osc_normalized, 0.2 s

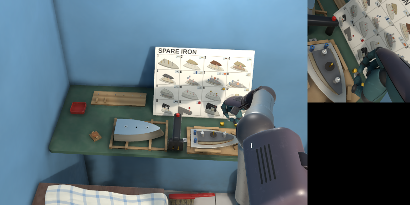R 397 -299 960, 4 -1 -100, 99 -15 4, 2, tips 18 34 106, 19 57 108, 6 45 63, -10 43 56, -22 42 51. Base. Camera -202 623 2014, 56 -48 -67, -66 -75 0

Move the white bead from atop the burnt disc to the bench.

[-0.139, -0.300, -0.062, 0.003, -0.001, -0.345, 1.00, 0.000, 0.000, 0.000, 0.000, 0.000, 0.000, 0.000, 0.000, 0.000, 0.000, 0.000, 0.000, 0.000, 0.000, 0.000, 0.000, 0.000, 0.000]
